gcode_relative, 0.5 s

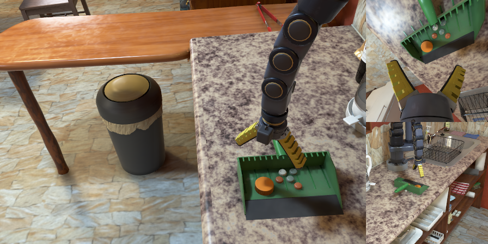R 357 79 118, 1 0 -100, -99 -17 -1, 84. Camera 124 507 635, 55 -50 -67, -72 -69 -8

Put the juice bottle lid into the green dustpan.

G91 G1 X-0.2 Y0.0 Z29.0 A0.1 B-0.3 C0.0 S88.2
